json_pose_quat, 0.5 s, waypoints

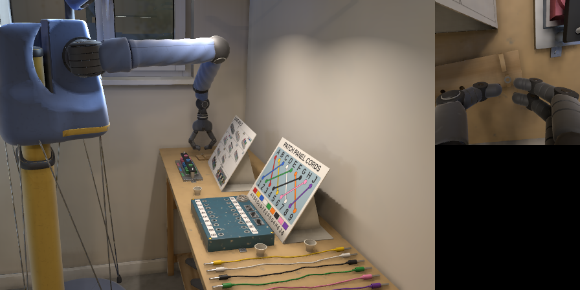R 742 114 905, 0 -1 -100, -91 41 0, 19, tips 0 -22 159, 15 20 160, -15 20 160. Base. Camera -225 -1920 1566, 45 85 -27, 89 -46 2
{"arm": {"position": [0.742, 0.114, 0.905], "rotation": [0.004, 0.542, -0.841, 0.004], "gripper": 0.019, "thumb": [0.000, -0.022, 0.159], "index": [0.015, 0.020, 0.160], "middle": [-0.015, 0.020, 0.160]}, "base": [0.000, 0.000, 0.000]}

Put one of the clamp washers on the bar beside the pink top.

{"arm": {"position": [0.741, 0.114, 0.878], "rotation": [0.003, 0.542, -0.841, 0.004]}}
